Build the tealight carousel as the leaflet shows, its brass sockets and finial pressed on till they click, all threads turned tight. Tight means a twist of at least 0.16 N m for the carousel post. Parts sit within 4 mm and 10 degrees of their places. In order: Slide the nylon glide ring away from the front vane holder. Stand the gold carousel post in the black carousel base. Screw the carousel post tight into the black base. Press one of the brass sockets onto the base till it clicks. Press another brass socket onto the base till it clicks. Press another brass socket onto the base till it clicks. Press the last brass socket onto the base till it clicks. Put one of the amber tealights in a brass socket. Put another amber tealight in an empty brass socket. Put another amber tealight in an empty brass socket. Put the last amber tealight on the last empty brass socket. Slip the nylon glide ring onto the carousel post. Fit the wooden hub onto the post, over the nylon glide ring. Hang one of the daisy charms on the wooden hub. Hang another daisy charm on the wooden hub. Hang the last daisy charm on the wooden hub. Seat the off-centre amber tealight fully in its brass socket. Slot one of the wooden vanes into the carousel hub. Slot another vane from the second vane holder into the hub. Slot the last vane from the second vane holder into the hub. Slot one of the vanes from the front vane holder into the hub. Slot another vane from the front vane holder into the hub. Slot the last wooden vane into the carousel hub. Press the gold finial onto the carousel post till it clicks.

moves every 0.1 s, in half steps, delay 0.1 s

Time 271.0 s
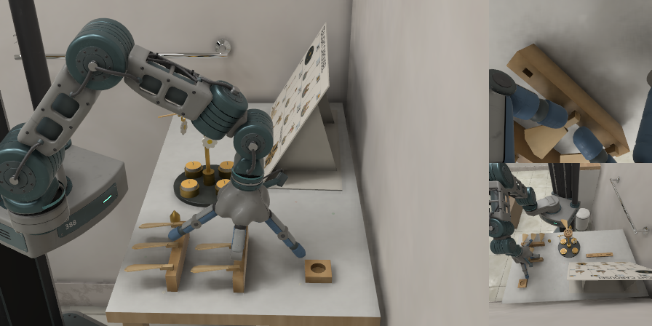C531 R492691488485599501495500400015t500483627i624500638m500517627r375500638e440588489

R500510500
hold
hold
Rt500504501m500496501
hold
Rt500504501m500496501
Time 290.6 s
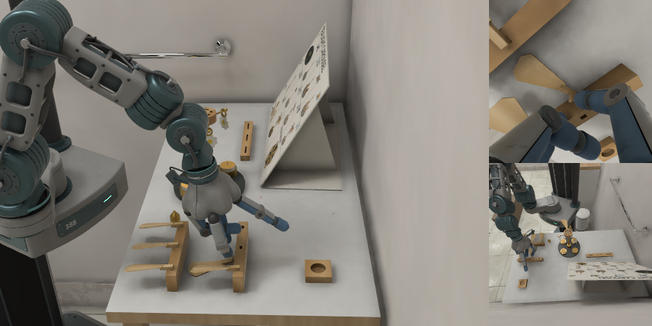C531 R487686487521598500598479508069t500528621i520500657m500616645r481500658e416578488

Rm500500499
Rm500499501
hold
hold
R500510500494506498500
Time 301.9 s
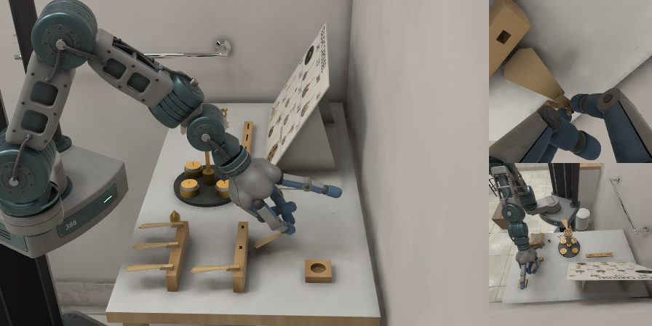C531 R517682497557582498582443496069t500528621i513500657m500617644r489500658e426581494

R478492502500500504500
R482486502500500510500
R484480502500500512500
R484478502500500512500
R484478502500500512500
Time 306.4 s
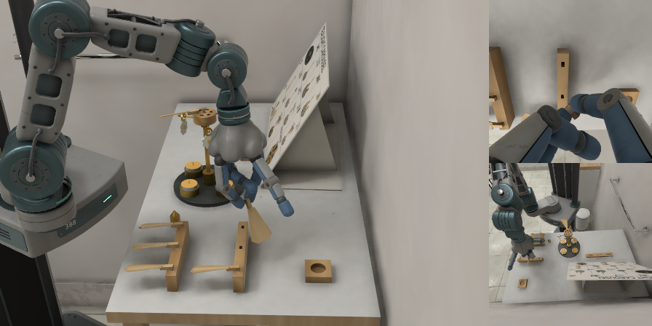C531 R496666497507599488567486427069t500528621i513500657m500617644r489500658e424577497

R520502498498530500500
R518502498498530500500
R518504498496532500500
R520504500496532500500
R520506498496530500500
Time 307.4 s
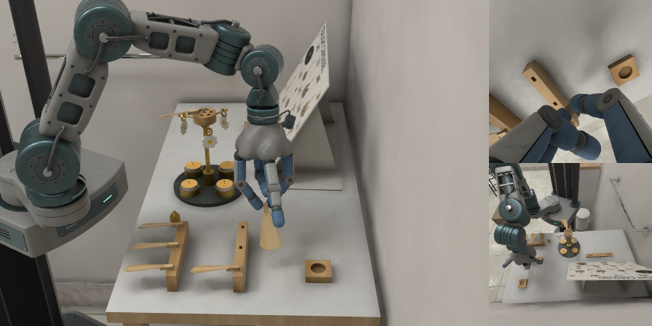C531 R506668497499598480517481403069t500528621i513500657m500617644r489500658e439582503

R518504498494530498500
R518504498494532498500
R520504500494530496500
R520506498494530496500
R518504498492530496500
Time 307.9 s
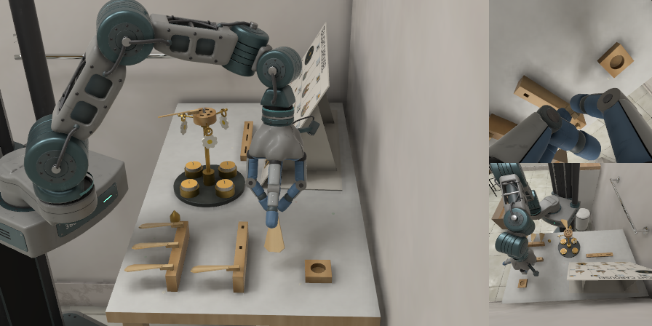C531 R512669496495597477489476403069t500528621i513500657m500617644r489500658e447585507

R516506500494526498500
R512510502494520498500
R510516502496514498500
R506528506
R504536510
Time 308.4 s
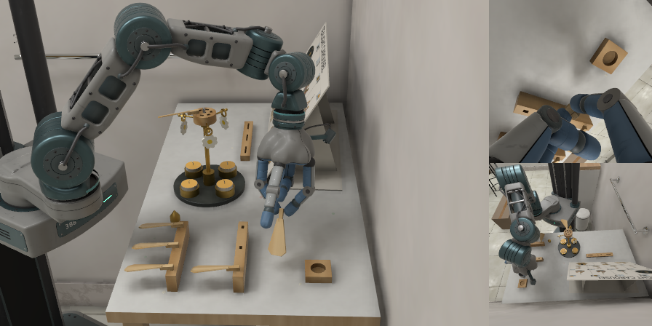C531 R515672496492596474470472409069t500528621i513500657m500617644r489500658e454589511

R504538512
R506534516
R508530522502500498500
R507526526
R507524526502500498500
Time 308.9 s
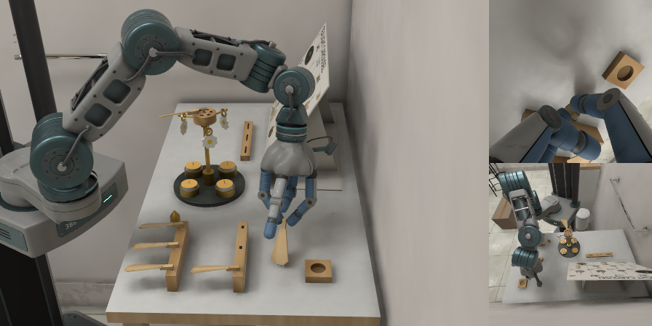C531 R516681501492596474470473408069t500528621i513500657m500617644r489500658e457592512

R507524526504500500500
R507524526504500500500
R508524524506500498500e508516500
R510524524e504518500
R508526520504500498500
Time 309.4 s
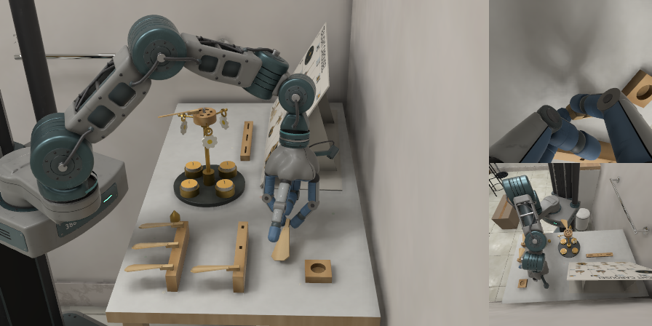C531 R519688508493597477470476408069t500528621i513500657m500617644r489500658e459595514

R506524516504500498500
R504522512504500498500
R502520508
R502518508504500500500
R502512506
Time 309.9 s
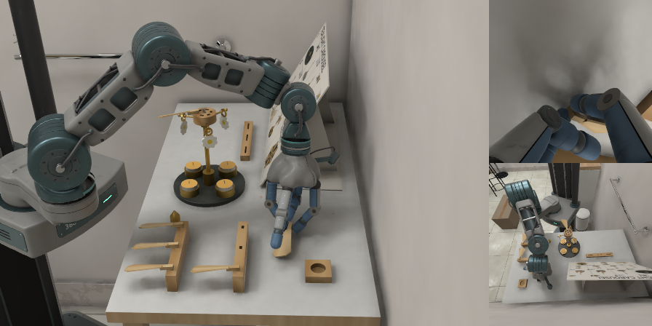C531 R520694512494598479470478407069t500528621i513500657m500617644r489500658e461598514

R500504500
Ri496500500
Ri493500499
Ri493500499
Ri492500499
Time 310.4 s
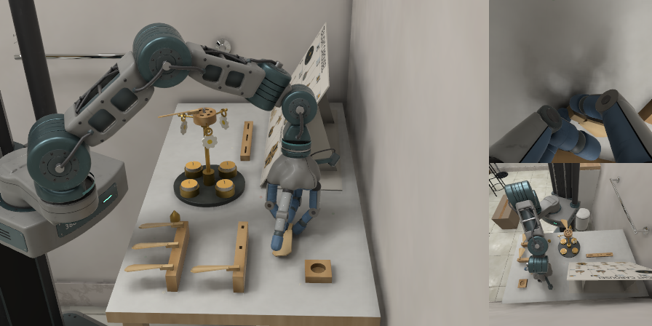C531 R520694512494598481470480407069t500528621i512500658m500617644r488500658e461599514

Ri491500497
R500500500i490500496
Ri490500494
Ri494500496
Ri498500497
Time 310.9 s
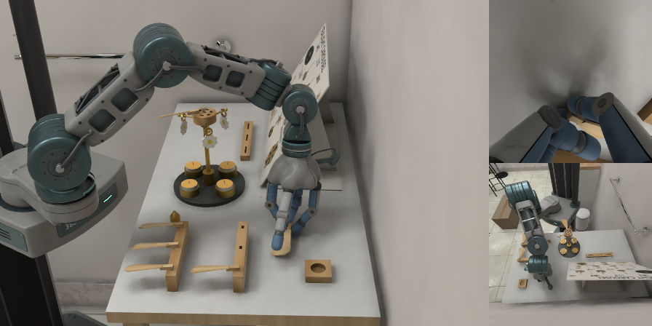C531 R520694512494598481470480407069t500528621i509500658m500617644r486500659e461599514

Ri500500498
Ri501500498
R498502500i499500498
R498504498i497500498
Ri494500498
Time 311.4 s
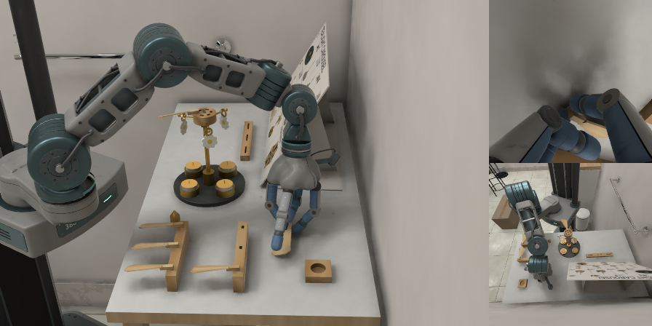C531 R520694512494598481470480407069t500528621i512500657m500617644r488500658e461599514

Ri491500498
Ri492500499
hold
Ri491500497
R500500500i491500496
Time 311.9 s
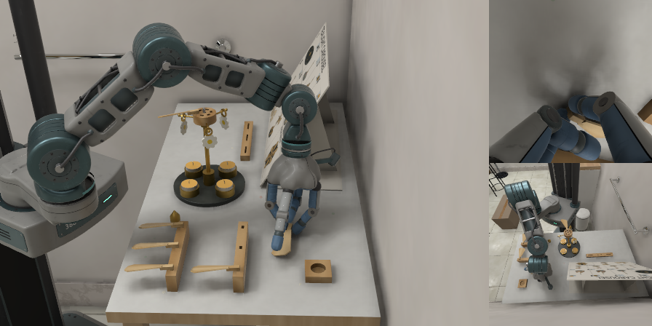C531 R520694512494598481470480407069t500528621i510500659m500617644r487500659e461599513

Ri491500494
Ri494500496
Ri498500497
hold
hold
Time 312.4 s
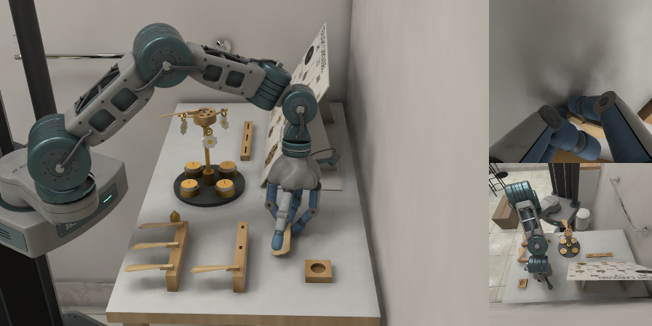C531 R520694512494598481470480407069t500528621i510500658m500617644r486500659e461599514

R500502500i499500500
R498504498i498500500
Ri497500500
Ri494500498
Ri493500497
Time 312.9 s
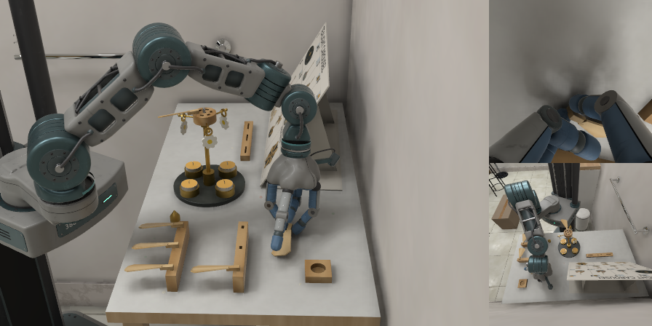C531 R520694512494598481470480407069t500528621i511500659m500617644r487500659e461599513

Ri492500496
Ri491500495
R500500500i491500494
hold
hold
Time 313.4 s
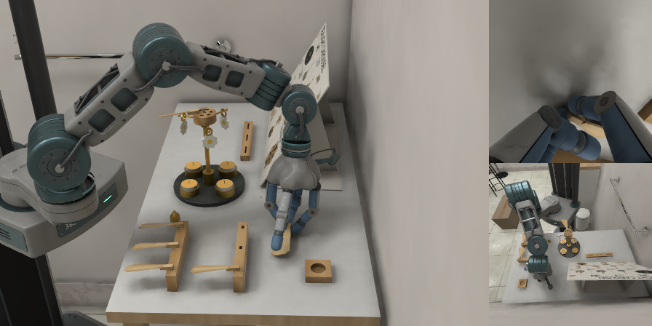C531 R520694512494598481470480407069t500528621i509500657m500617644r487500659e461599513

hold
Ri493500496
Ri493500497
R500502500
R500504500i494500498
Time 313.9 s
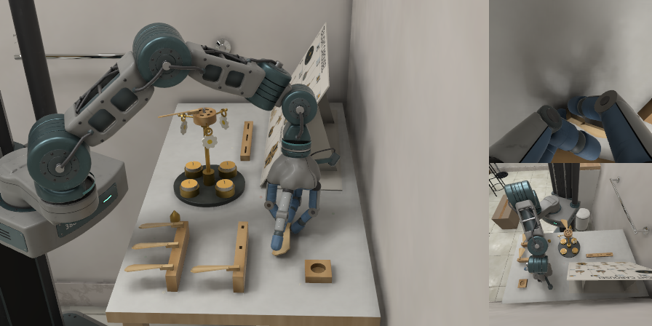C531 R520694512494598481470480407069t500528621i509500657m500617644r486500659e461599514

Ri494500498
Ri494500498
hold
Ri493500497
Ri493500496
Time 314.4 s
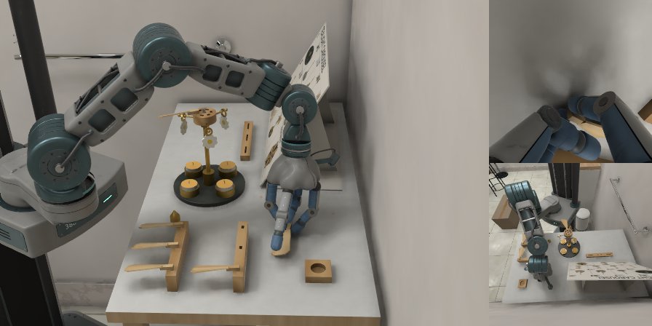C531 R520694512494598481470480407069t500528621i510500658m500617644r487500659e461599514

Ri493500495
R500500500i495500496
hold
Ri495500496
hold
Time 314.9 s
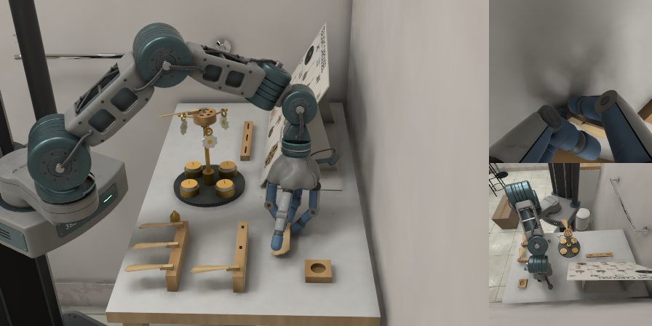C531 R520694512494598481470480407069t500528621i510500657m500617644r487500659e461599514

Ri494500497
Ri494500498
R500502500i494500499
R500504498i493500499
Ri493500499
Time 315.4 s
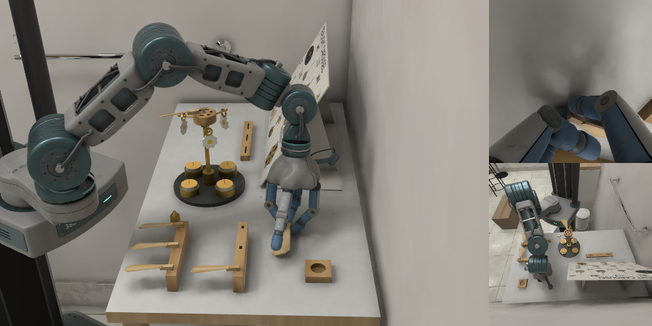C531 R520694512494598481470480407069t500528621i510500658m500617644r487500659e461599514

hold
Ri493500497
Ri495500496
Ri499500498
Ri503500499
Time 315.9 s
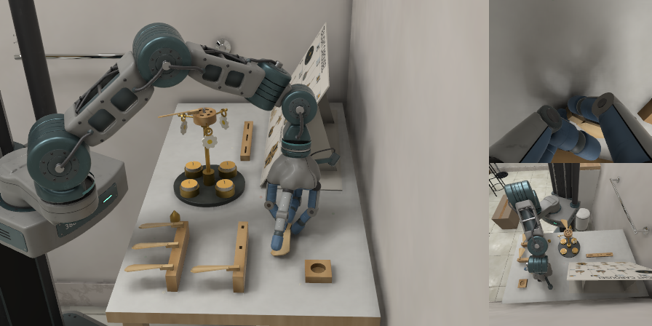C531 R520694512494598481470480407069t500528621i509500659m500617644r486500659e461599513

R500500500i503500499
hold
Ri498500497
hold
hold
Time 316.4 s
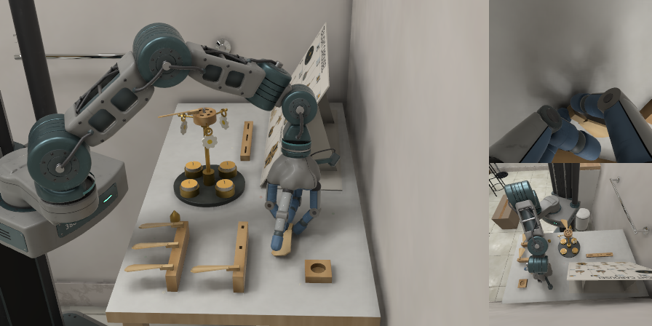C531 R520694512494598481470480407069t500528621i513500657m500617644r489500658e461599514

hold
R500502500
hold
hold
Ri493500500
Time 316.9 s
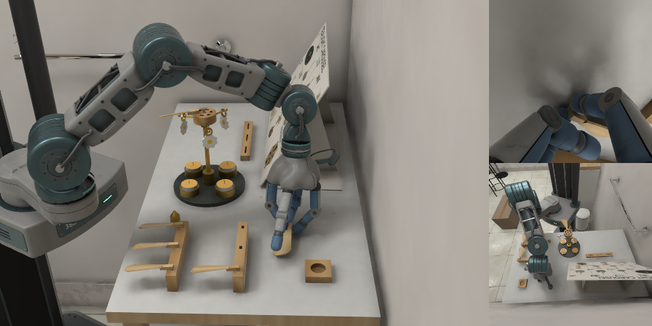C531 R520694512494598481470480407069t500528621i513500657m500617644r489500658e461599514

hold
Ri507500500r493500500
Ri507500500r493500500
Rr493500500
Ri507500500r493500500
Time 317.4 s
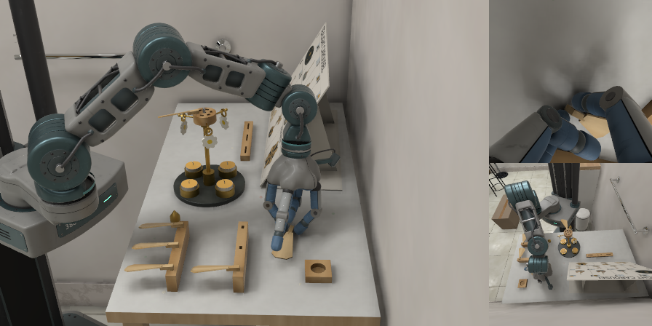C531 R520695512494598481470480407069t500528621i517500658m500617644r484500658e461599514

Ri507500499r493500499
Ri507500499r493500499
Ri507500499r492500500
Ri504500500r495500501
Rr498500501
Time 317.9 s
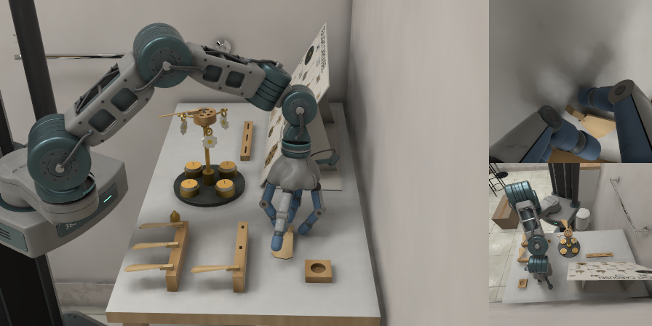C531 R520695512494598481470480407069t500528621i525500657m500617644r475500657e461599514

hold
hold
R500470498
R500442498500498500500
R500444500502490502500
R500466500504480506500
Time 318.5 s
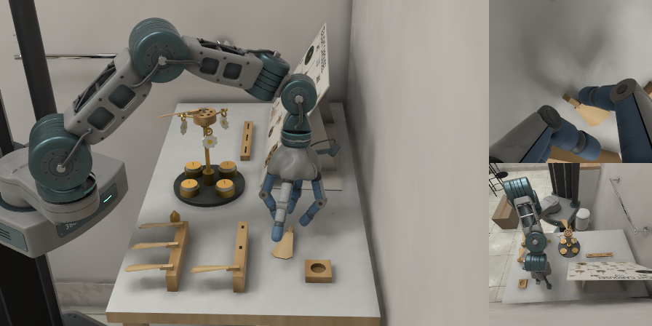C531 R520687512494598481471480406069t500528621i527500657m500617644r474500658e460596513

R500484500508472510500
R500492500510468512500
R500496498510466510500
R500496498510466510500
R500496498512466510500
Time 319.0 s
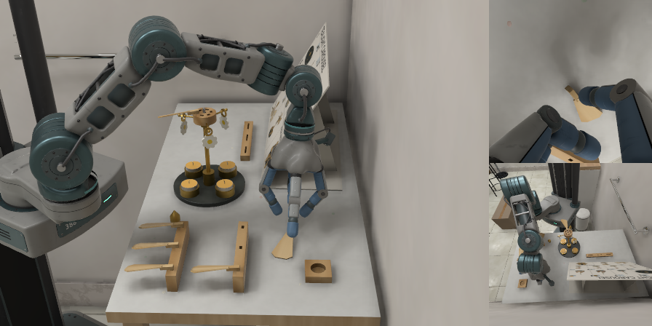C531 R520684512490598486499486401069t500528621i527500657m500617644r474500658e460595512

R500496498512466510500
R500496496512466508500
R498496498512464508500
R498496496512466508500
R498498496512466508500
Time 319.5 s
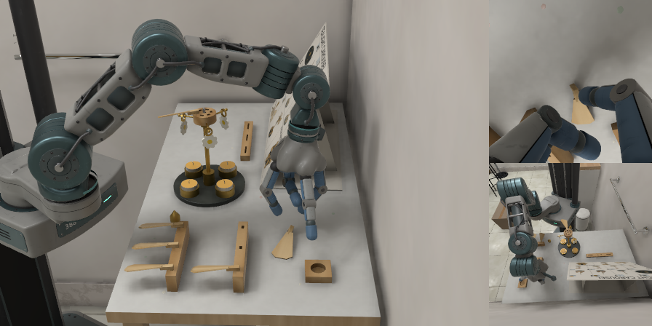C531 R519682512485599492532497405069t500528621i527500657m500617644r474500658e461596509

R498498496514466506500
R498498496514468506500
R498498496510474504500
R498500498506482504500
R498500500504492502500
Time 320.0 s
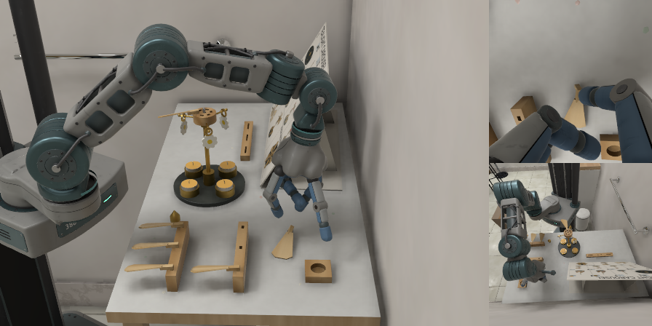C531 R519682511482598497556508418069t500528621i527500657m500617644r474500658e462597506

hold
hold
R500498500500500500500t500490504i539500507m500472513r460500506
Rt500470508i597500481m500465513r402500480
R500500500t500454506
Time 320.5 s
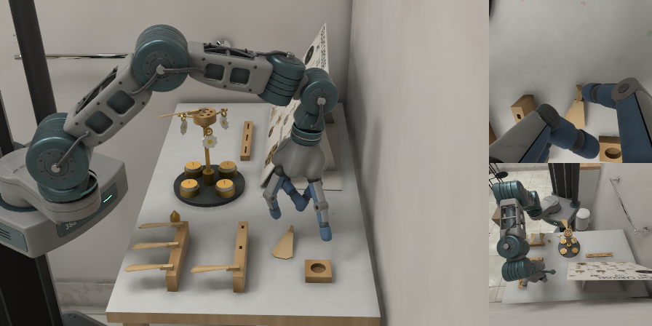C531 R519682511481598498558510419063t500524623i542500662m500606651r458500663e462597505

Rt500462503i565500474m500481503
Rm500486501
Rm500487500
Rm500488500
Rm500488500
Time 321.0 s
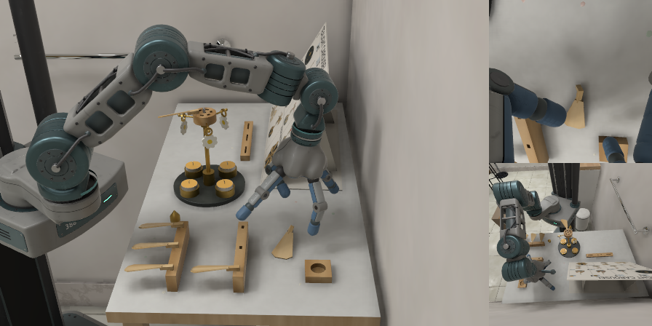C531 R519682511481598498558510419074t500481628i624500638m500574657r376500639e462597505

Rm500488500
Rm500488500
Rm500488500
Rm500488500
Rm500488500
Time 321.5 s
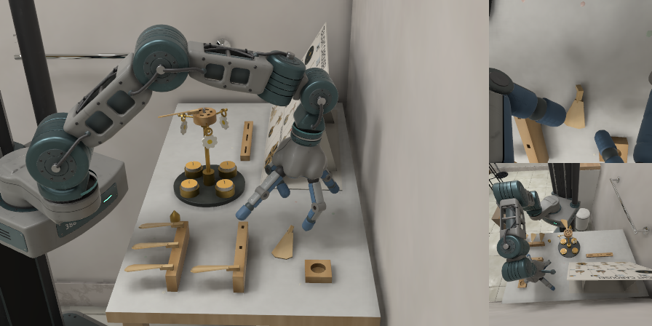C531 R519682511481598498558510419057t500481628i624500638m500557657r376500638e462597505

Rm500488495
Rm500488487
Rm500489481
Rm500487474
Rm500489480
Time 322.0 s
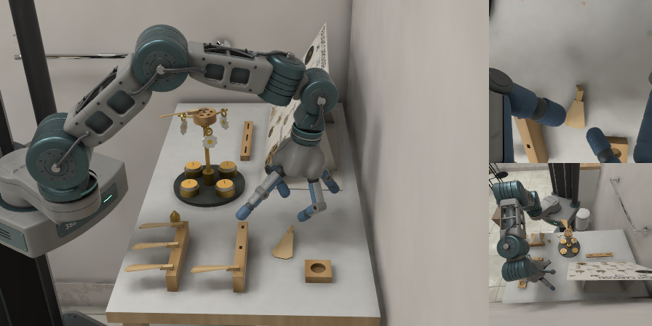C531 R519682511481598498558510419039t500481628i624500638m500539644r376500638e462597505

Rm500489488
Rm500491495
hold
Rm500494499
Rm500495500
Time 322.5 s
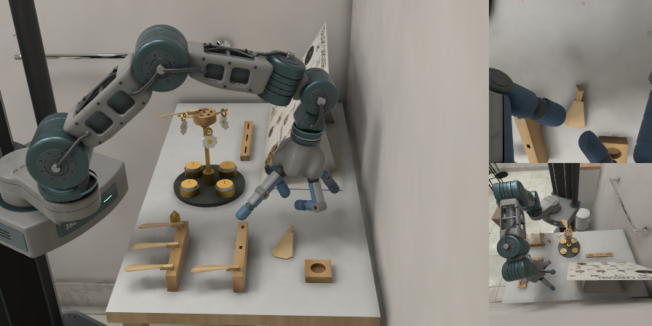C531 R519682511481598498558510419025t500481628i624500638m500525628r376500638e462597505

Rm500499500
R500500500500498500500t500502498i498500502m500497498r501500501
R500504500504490502500t500500499i501500500m500499500r500500499
R500510500508482502500t500502498i498500502m500496497r501500501
R500514498512476504500t500503498i495500504m500494496r505500504
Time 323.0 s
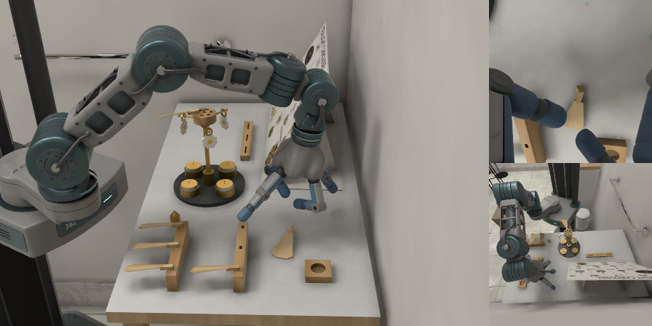C531 R519682511480598499562512422020t500481626i624500638m500521627r377500639e463597505

R498514496512470504500t500504497i493500506m500493495r507500506
R498514498514468504500t500498502i502500498m500501502r499500499
R500514498514470502500
R500516498514470502500
R498516498514470502500e512522482
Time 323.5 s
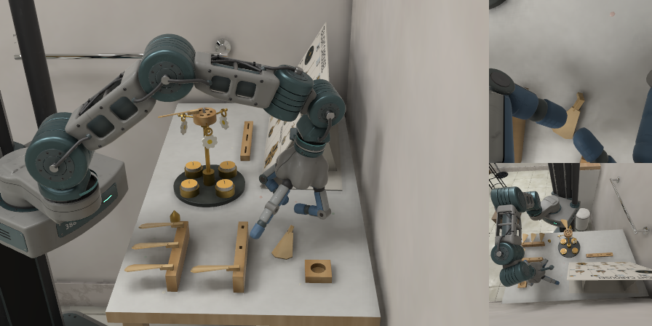C531 R519686511477597504579522443018t500481627i623500639m500518626r378500640e465600502

R498514498514470502500e514522484
R498514496514470502500
R500512498512476502500
R500510500510484502500
hold
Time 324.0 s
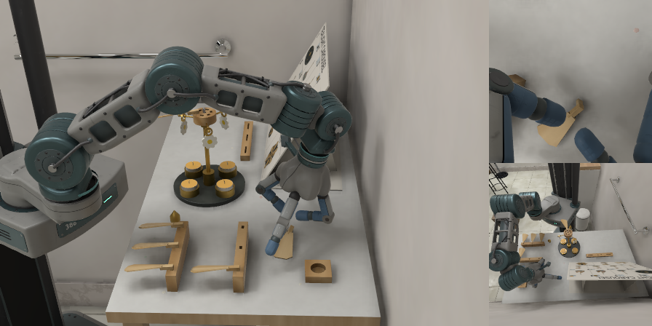C531 R518690510473596509590529468020t500481627i624500638m500520627r377500638e468605499

R500502500502498500500
hold
hold
hold
R502524498
R504546496
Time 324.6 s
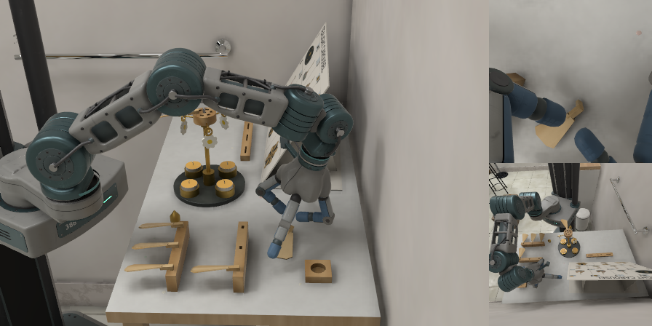C531 R518691510473596510591529470020t500481627i624500638m500520627r376500638e469605498

R502544498
R500528500
R496518502
R496516500
hold
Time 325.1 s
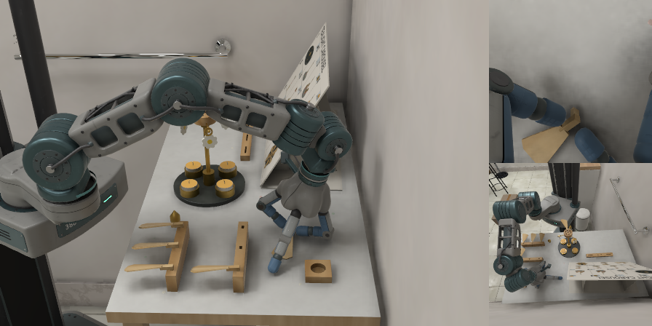C531 R518700510472596510591529470020t500481627i624500638m500520627r376500638e471610498

R498504500
R500502500500500500500
hold
hold
Rt500505500m500495500
hold
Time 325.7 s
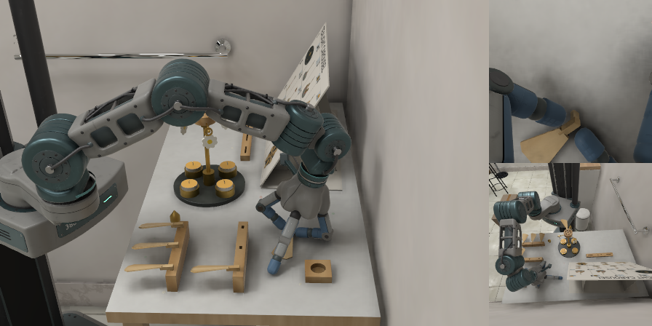C531 R518700510472596510591529470020t500481627i624500638m500520627r375500637e471611498

Rt500505500
Rt500505500m500495500
Rt500505500m500495500
Rt500505500
Rt500500499m500500499
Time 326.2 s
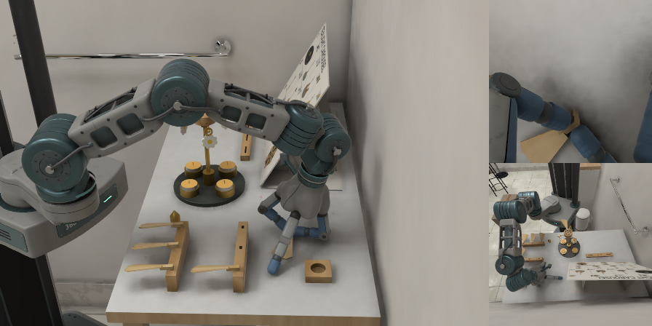C531 R518700510472596510591529470006t500488628i624500638m500513627r375500637e471610498

Rt500504495i496500503m500494493r504500504
Rt500507491i493500506m500487487r507500506
Rt500510489m500484483
Rt500509491i493500505m500485486
Rt500510491i493500505m500486487r507500506
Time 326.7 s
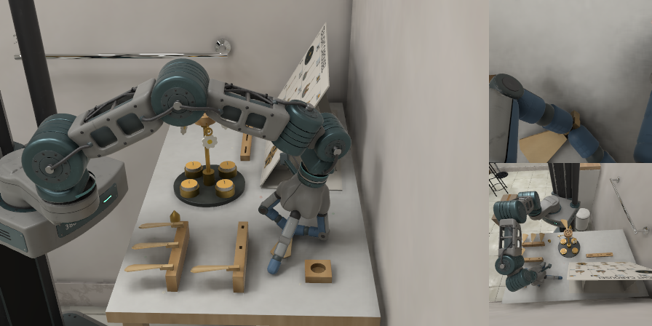C531 R518700510472596510591529470001t500490626i622500640m500510625r377500639e471610498

Ri493500505m500487488
Ri493500505
Ri493500505
Rt500510492i505500496r497500497
Ri508500493r494500494
Rr492500492
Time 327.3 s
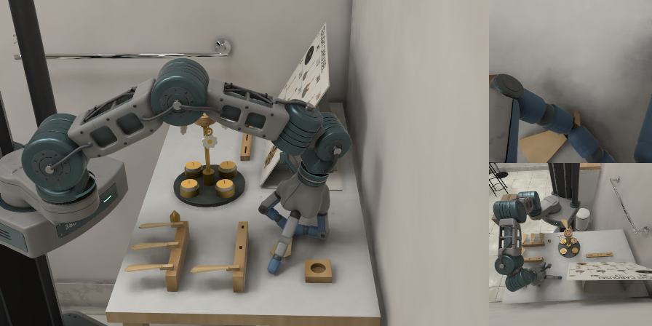C531 R518700510473596510591529470001t500490626i621500640m500510625r377500639e471610498

Ri506500494
Rt500510490i501500499r498500498
Rr502500502
Ri499500500r504500504
hold
hold
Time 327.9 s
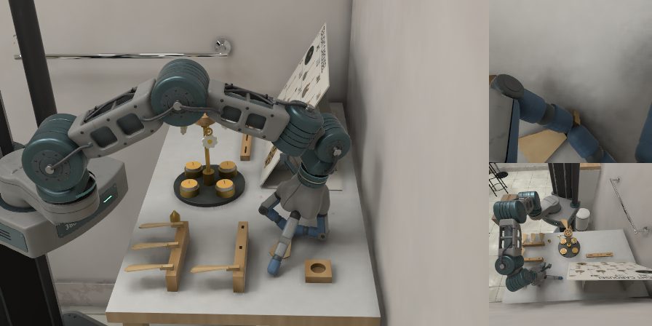C531 R518700510472596510591529470001t500490627i625500636m500510624r372500634e471610498

hold
R500488498i505500496r501500501
R500476500i504500496
R500470500i505500496
R498472500i502500498
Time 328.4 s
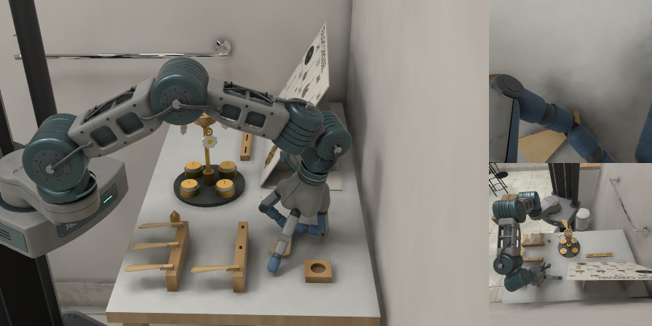C531 R518698510472596510591529470001t500490627i624500638m500510624r374500636e470609498

R500482500i502500498
hold
hold
hold
hold
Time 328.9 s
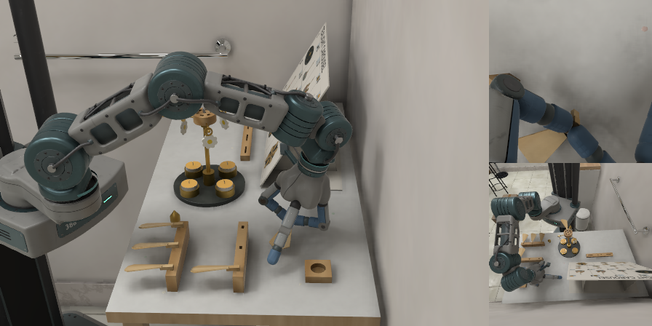C531 R518694510472596510591529470001t500490627i623500638m500510624r375500637e470607498

R492478504
R482454508
R466432517498500498500
R450422525498500496500
R441414531496498494500e428438505
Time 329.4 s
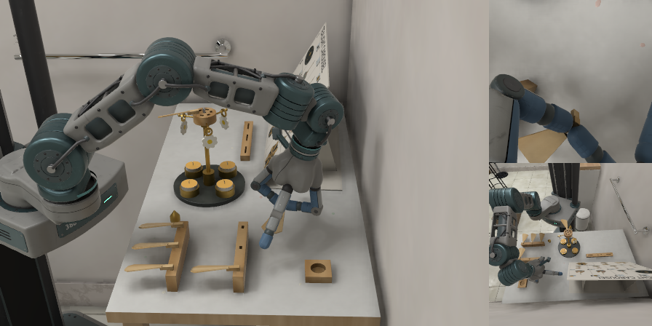C531 R513684513474596509591528470001t500490627i623500638m500510624r375500637e465601499

R439412533494498492500
R439416539492498492500
R439420545490498492500
R439424551490496490500
R439428557492496490500
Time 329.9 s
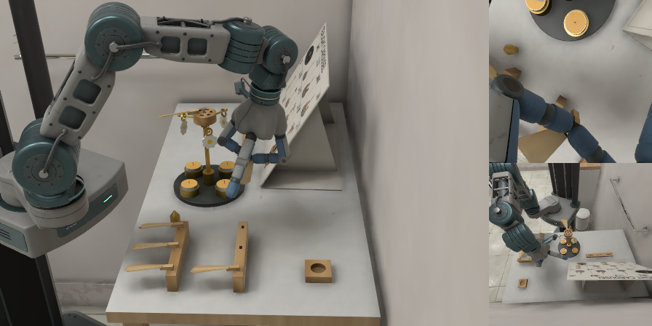C531 R498662523482598502594518470001t500490627i623500638m500510624r375500637e444585502

R437436565492498490500
R437446573492498490500
R434458577494498488500
R434468579496498486500
R441480573498498490500
